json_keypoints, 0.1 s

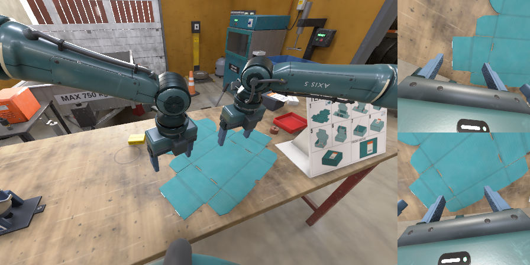R 480 -159 173, 15 6 -99, 31 -95 -1, 86. L 416 33 163, 15 10 -98, 47 -88 -2, 86. Base. Head -6 38. Camera 115 -9 487, 78 -8 -61, -10 -99 0
{"right": {"points": [461.0, -166.3, 291.1, 463.3, -108.6, 173.3, 495.9, -209.4, 172.2]}, "left": {"points": [398.4, 20.8, 281.3, 441.3, -14.1, 162.4, 391.6, 79.6, 164.2]}, "base": [0.0, 0.0, 0.000], "head": [-0.103, 0.662]}

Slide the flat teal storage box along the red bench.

{"right": {"points": [492.3, -202.4, 255.2, 495.4, -143.8, 137.8, 533.7, -242.7, 137.5]}, "left": {"points": [408.5, -18.1, 258.0, 455.2, -50.0, 139.6, 400.6, 40.9, 141.1]}, "base": [0.1, 0.1, 0.000], "head": [-0.102, 0.662]}
